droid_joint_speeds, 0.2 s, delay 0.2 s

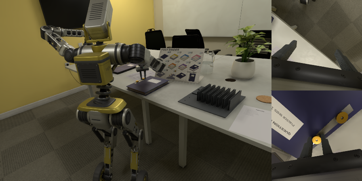R joints 57 16 -58 74 52 -99 16, 515 -99 48, 1 -1 -100, -48 87 -2, 24. L joints -22 124 29 116 120 -79 38, 364 301 274, 0 0 -100, 0 100 0, 110. Torso joints 368. Base. Camera -817 -524 548, 85 33 -40, 31 -94 -10

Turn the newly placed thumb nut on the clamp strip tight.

[-0.20, -0.13, 0.38, 0.02, -0.35, -0.17, 1.92, 1.00, 0.00, 0.00, 0.00, 0.00, 0.00, 0.00, 0.00, 0.00, 0.000, 0.000, 0.000, 0.00]
